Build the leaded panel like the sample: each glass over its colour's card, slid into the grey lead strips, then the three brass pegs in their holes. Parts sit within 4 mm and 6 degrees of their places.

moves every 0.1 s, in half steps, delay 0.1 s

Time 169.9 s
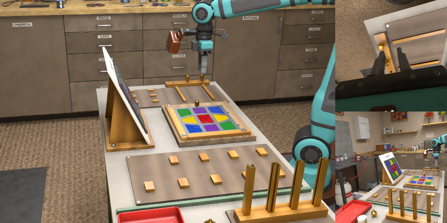C524 R535634639500600499520499402029

hold
hold
R502500502
hold
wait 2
R502512500
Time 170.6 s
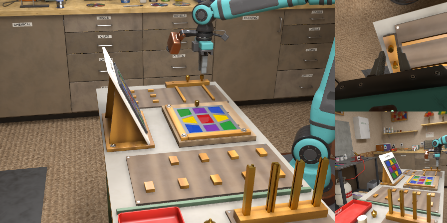C524 R536636644500600500520500402029

R502526500
R502536500
R502534500
hold
R502510500500500502481
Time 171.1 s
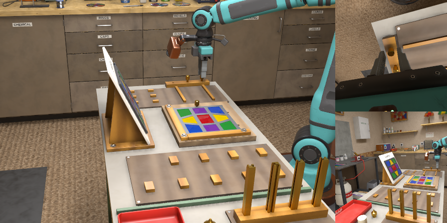C524 R536640644500600500520500402029

hold
hold
R504498499
R504496499
R502484498500500500495
R502470498
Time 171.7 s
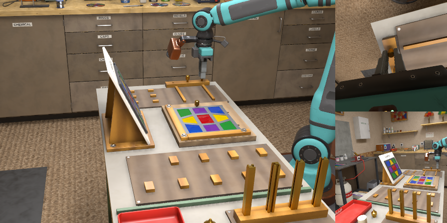C524 R536642644500600500520500402015

R502454498
R503444495
R508448471
R514458440
R523472397
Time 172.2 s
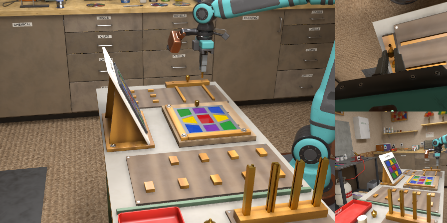C524 R536634643500600500520500402015

R532480364
R537486342
R539490332
R539492330
R539496330
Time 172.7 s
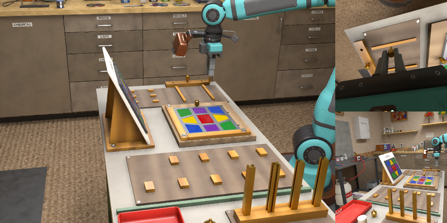C524 R541630619500600501520501402015

R537496330
R537498330
R537500330
R539502330
R539502330
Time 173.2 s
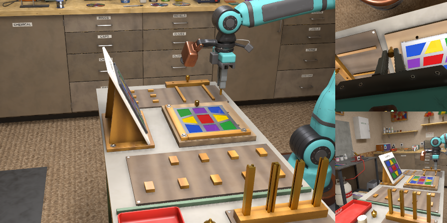C524 R548630583499600501520501402015

R539504332
R537506338
R535510350
R530512375
R522514404
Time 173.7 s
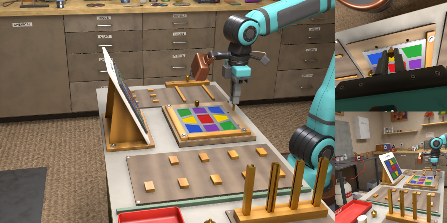C524 R555631552499600501520501402015

R514512442
hold
hold
R502498498
hold
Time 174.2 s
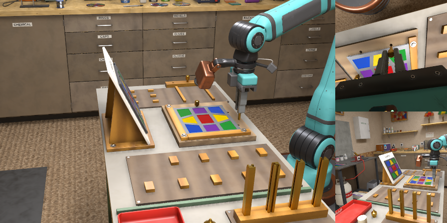C524 R557633542500600500520500402015

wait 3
R500498502
hold
hold
R500512502
R500526502
R500534502
R500532500
R502530500
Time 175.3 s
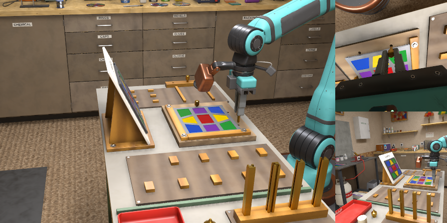C524 R557636542500600500520500402015

R502530500
R502524502
hold
hold
hold
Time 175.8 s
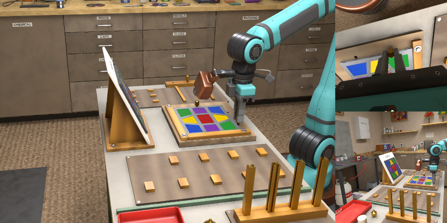C524 R557642542500600500520500402015

R502500500502500500511
hold
hold
hold
R500488502
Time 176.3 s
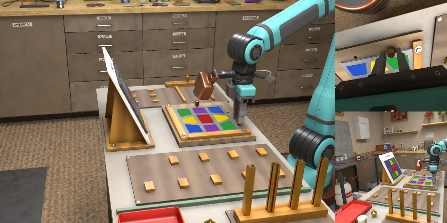C524 R557642542500600500520500402026

R500472502
R495460515500500500503
R487456542
R474462578
R460470616
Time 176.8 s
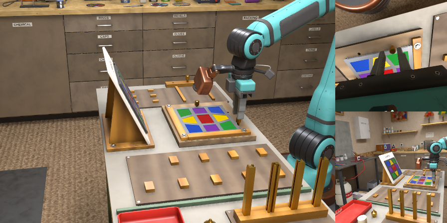C524 R556638544500600500520500402029

R450476643
R444482660500500500500
R443486666
R443490668
R443492668
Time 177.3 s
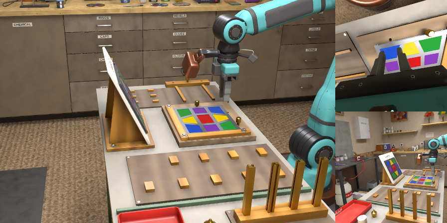C524 R547633570500600499520499402029

R443494668
R441494667
R441496667
R441500667
R443502668
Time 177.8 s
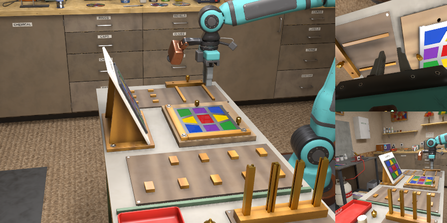C524 R535632601500600499520499402029

R443506664
R445508658
R453512637
R463518609
R477518573
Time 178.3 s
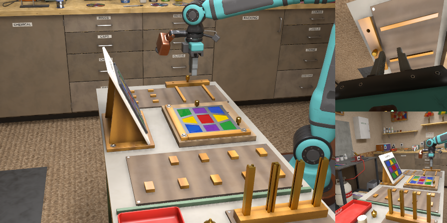C524 R524633632500600499520499402029

R488512540
hold
hold
hold
hold
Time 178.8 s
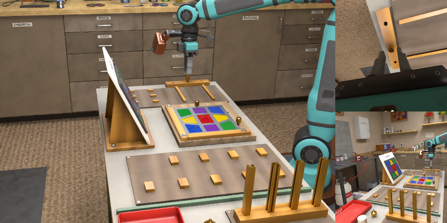C524 R521636641500600500520500402029

hold
hold
R503498496
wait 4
R504512501
R504526501
R504534501
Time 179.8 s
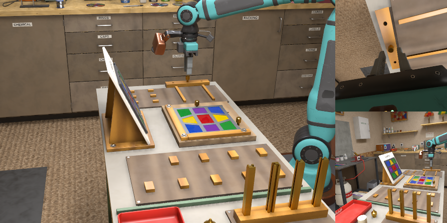C524 R521636641500600500520500402029

R502530498
R502520498
R502510498500500500481
hold
hold
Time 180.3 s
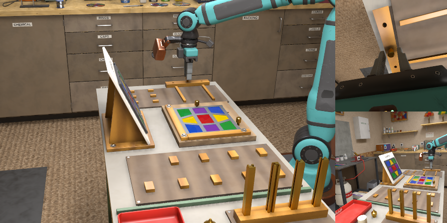C524 R521642641500600500520500402023

hold
R502496500
R502484500500500500495
R502470500
R502452498
R505444495
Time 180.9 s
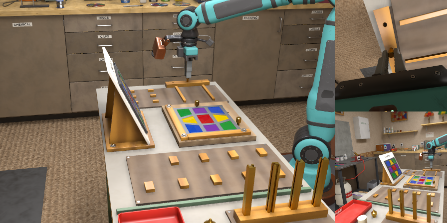C524 R521640641500600500520500402015

R514448470
R527458440
R544470397
R559478365
R568484345
